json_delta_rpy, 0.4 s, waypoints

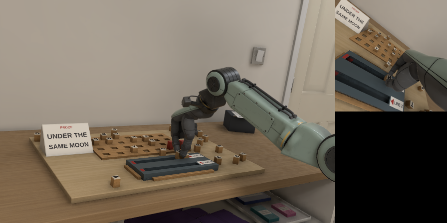R 537 39 61, 1 0 -100, 99 -17 1, 4, tips 20 40 148, 21 72 150, 8 54 76, -13 51 67. Camera -211 729 398, 75 -62 -22, -61 -78 12

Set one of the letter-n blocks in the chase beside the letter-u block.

{"arm": {"position": {"x": -0.2, "y": -0.5, "z": -3.4}, "grip": 0.00, "thumb": {"thumb_x": 0.0, "thumb_y": 3.0, "thumb_z": -1.0}, "index": {"index_x": 0.0, "index_y": -2.0, "index_z": -1.0}, "middle": {"middle_x": 0.0, "middle_y": 0.0, "middle_z": -0.1}, "ring": {"ring_x": 0.0, "ring_y": 0.0, "ring_z": -0.1}}}
